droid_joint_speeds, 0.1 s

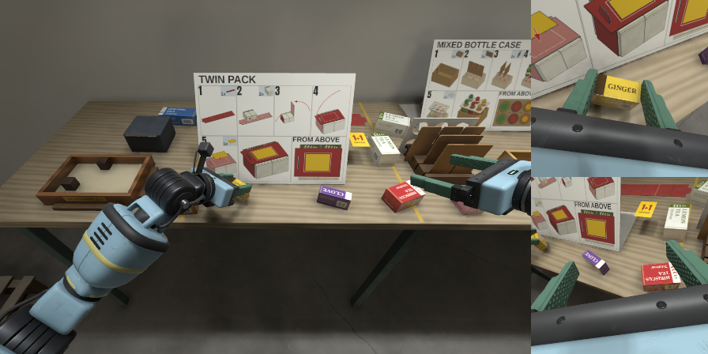R joints 23 48 13 127 -114 60 -5, 503 -336 200, 79 43 -44, 48 -88 0, 110. L joints 52 22 -37 102 -147 58 6, 596 73 62, 64 -50 -58, -60 -80 1, 54. Torso joints 452. Base. Head 0 46. Camera 167 0 528, 70 0 -72, 0 -100 0

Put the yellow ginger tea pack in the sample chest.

[0.01, 0.00, -0.01, 0.00, -0.01, 0.00, 0.01, 0.00, 0.23, 0.38, 0.08, 0.09, 0.95, 0.06, -0.58, 0.53, 0.000, 0.000, 0.000, 0.00, 0.00, 0.00]
